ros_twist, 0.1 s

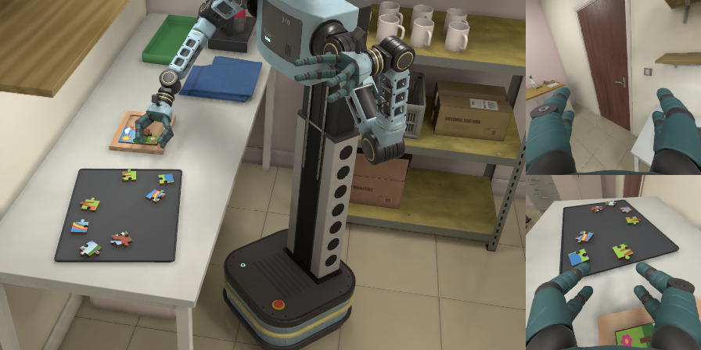R 440 -240 77, 65 56 -51, 65 -76 0, 59, tips 19 -38 131, 19 38 131, -19 38 131, -19 -38 131. L 361 470 627, 99 -8 -7, -9 -99 -12, 112, tips 19 66 131, 19 -66 131, -19 -66 131, -19 66 131. Base. Camera 1234 1504 1381, -47 -65 -60, -83 56 4

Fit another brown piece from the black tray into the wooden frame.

right_twist: {linear: {x: 0.081, y: 0.214, z: -0.004}, angular: {x: 0.03, y: 0.01, z: -0.35}}
right_gripper: {position: 0.059}
right_thumb: {thumb_x: 0.000, thumb_y: 0.000, thumb_z: 0.000}
right_index: {index_x: 0.000, index_y: 0.000, index_z: 0.000}
right_middle: {middle_x: 0.000, middle_y: 0.000, middle_z: 0.000}
right_ring: {ring_x: 0.000, ring_y: 0.000, ring_z: 0.000}
left_twist: {linear: {x: 0.000, y: 0.000, z: 0.000}, angular: {x: 0.00, y: 0.00, z: 0.00}}
left_gripper: {position: 0.112}
left_thumb: {thumb_x: 0.000, thumb_y: 0.000, thumb_z: 0.000}
left_index: {index_x: 0.000, index_y: 0.000, index_z: 0.000}
left_middle: {middle_x: 0.000, middle_y: 0.000, middle_z: 0.000}
left_ring: {ring_x: 0.000, ring_y: 0.000, ring_z: 0.000}
cmd_vel: {linear: {x: 0.000, y: 0.000}, angular: {z: 0.00}}
